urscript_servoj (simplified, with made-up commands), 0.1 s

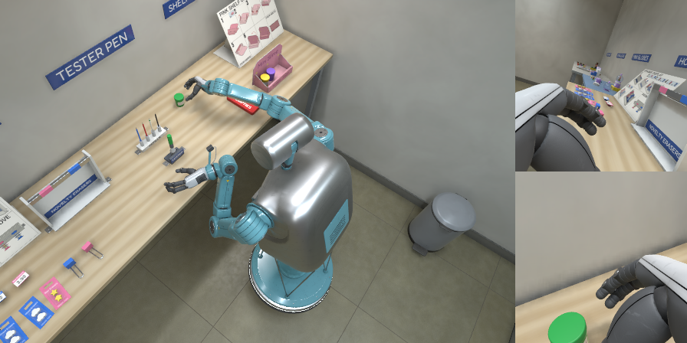R joints 92 24 -53 70 29 -63 100, 828 -167 898, 52 53 -67, 71 -70 0, 68, tips 15 5 125, 21 88 126, 4 87 125. L joints 47 -1 -39 132 -82 -116 93, 521 239 941, 86 34 -37, 27 -94 -21, 70, tips 15 -5 124, 21 -89 126, 4 -89 125. Torso joints 110. Base. Camera -124 655 2143, 28 -46 -84, -80 -60 5
right: servoj([1.5979, 0.4121, -0.9279, 1.2234, 0.5051, -1.0993, 1.7421])
right: rq_move(74)
right: set_thumb([0.015, 0.005, 0.125])
right: set_index([0.021, 0.088, 0.126])
right: set_middle([0.004, 0.087, 0.125])
left: servoj([0.8267, -0.0177, -0.6874, 2.3070, -1.4334, -2.0181, 1.6213])
left: rq_move(70)
left: set_thumb([0.015, -0.005, 0.124])
left: set_index([0.021, -0.089, 0.126])
left: set_middle([0.004, -0.089, 0.125])
set_torso([0.110])
set_base([0.000, 0.000, 0.0000])

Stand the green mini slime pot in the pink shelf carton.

right: servoj([1.5930, 0.3397, -0.9407, 1.1079, 0.4679, -1.0308, 1.7429])
right: rq_move(94)
right: set_thumb([0.015, 0.009, 0.125])
right: set_index([0.021, 0.084, 0.126])
right: set_middle([0.004, 0.082, 0.125])
left: rq_move(69)
left: set_thumb([0.015, -0.004, 0.124])
left: set_index([0.021, -0.090, 0.126])
